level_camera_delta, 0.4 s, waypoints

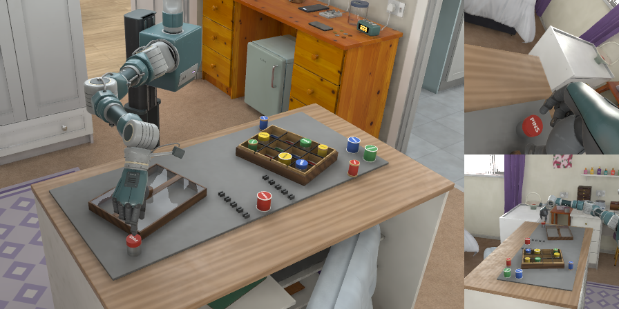R -202 873 1087, 0 100 0, -14 0 -99, 31, tips 15 15 124, 15 79 125, 6 43 74, -10 40 66, -22 39 60. Base. Camera 1913, 2 52 85, 100 -4 0

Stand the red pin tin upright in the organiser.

R488502487500501500501t500501500i500500500m500500500r500500500l500500500 B500500500
